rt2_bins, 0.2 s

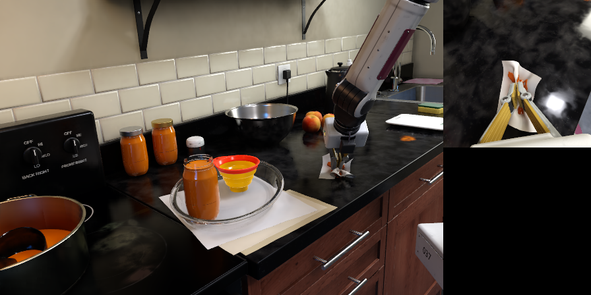R 259 -370 21, -2 -59 -80, -100 3 0, 2. Camera 509 653 409, 7 -95 -30, -100 -5 -7

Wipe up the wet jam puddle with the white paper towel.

0 128 127 128 128 128 128 245
